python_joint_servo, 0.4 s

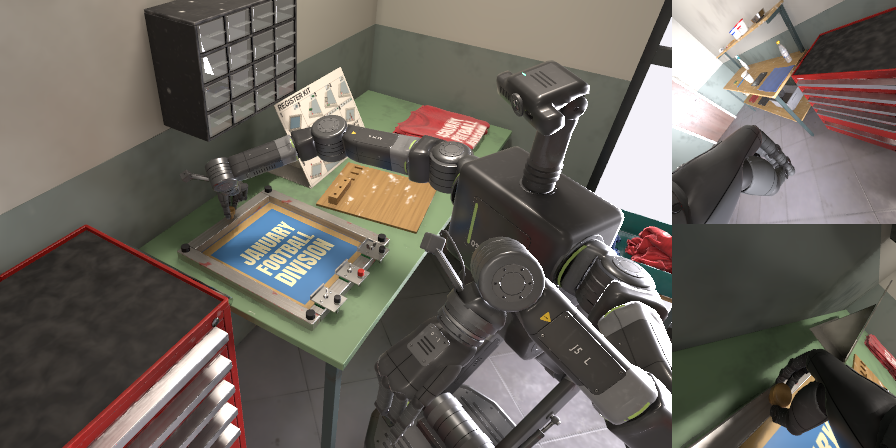R joints 83 64 -98 53 62 -89 116, 423 -684 57, 1 0 -100, -54 -84 0, 26, tips 15 26 124, 24 66 125, 6 66 125, -10 43 56, -22 42 51. L joints 105 48 -62 98 75 -100 44, 505 247 401, 0 0 -100, -100 0 0, 0, tips 13 -49 121, 21 -45 123, 5 -50 125, -12 -51 122, -28 -88 110. Torso joints 284. Base. Camera 780 519 975, -41 -67 -61, -87 49 5
right.servo_j([1.445, 1.115, -1.702, 0.925, 1.085, -1.555, 2.029])
right.gripper.move(0.026)
right.move_thumb(0.015, 0.026, 0.124)
right.move_index(0.024, 0.066, 0.125)
right.move_middle(0.006, 0.066, 0.125)
right.move_ring(-0.010, 0.043, 0.056)
right.move_little(-0.022, 0.042, 0.051)
left.servo_j([1.826, 0.845, -1.084, 1.711, 1.305, -1.753, 0.770])
left.gripper.move(0.000)
left.move_thumb(0.013, -0.049, 0.121)
left.move_index(0.021, -0.045, 0.123)
left.move_middle(0.005, -0.050, 0.125)
left.move_ring(-0.012, -0.051, 0.122)
left.move_little(-0.028, -0.088, 0.110)
torso.move(0.284)
base.move(0.000, 0.000, 0.000)

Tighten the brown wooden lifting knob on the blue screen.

right.servo_j([1.420, 0.927, -1.666, 0.537, 1.172, -1.673, 2.112])
right.gripper.move(0.011)
right.move_thumb(0.018, 0.045, 0.119)
right.move_index(0.022, 0.056, 0.122)
right.move_middle(0.006, 0.058, 0.122)
right.move_ring(-0.010, 0.044, 0.056)
left.servo_j([1.828, 0.846, -1.083, 1.712, 1.307, -1.755, 0.770])
left.gripper.move(0.001)
left.move_thumb(0.021, -0.082, 0.098)
left.move_index(0.019, -0.027, 0.113)
left.move_middle(0.005, -0.038, 0.118)
left.move_little(-0.027, -0.087, 0.110)
